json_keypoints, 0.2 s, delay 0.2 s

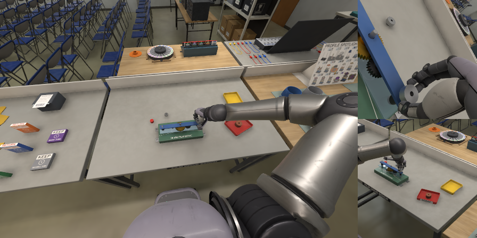R 475 -169 904, 0 0 -100, 95 32 0, 23, tips 13 21 104, 20 56 106, 5 57 106, -8 34 55. Base. Head -8 55. Camera 122 -12 1451, 57 -8 -82, -14 -99 0
{"arm": {"points": [474.5, -168.2, 1024.2, 454.4, -175.5, 904.2, 494.7, -161.9, 904.2], "thumb": [12.5, 21.4, 104.3], "index": [19.9, 56.4, 106.3], "middle": [5.2, 56.8, 105.6], "ring": [-8.3, 34.0, 55.2]}, "base": [0.0, 0.0, 0.000], "head": [-0.138, 0.960]}

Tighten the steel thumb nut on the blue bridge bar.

{"arm": {"points": [474.3, -168.2, 1024.4, 463.1, -172.9, 904.4, 486.5, -164.4, 904.5], "thumb": [13.1, 31.3, 102.0], "index": [19.5, 48.1, 103.9], "middle": [5.2, 50.3, 103.5], "ring": [-8.2, 34.0, 54.3]}, "head": [-0.137, 0.958]}
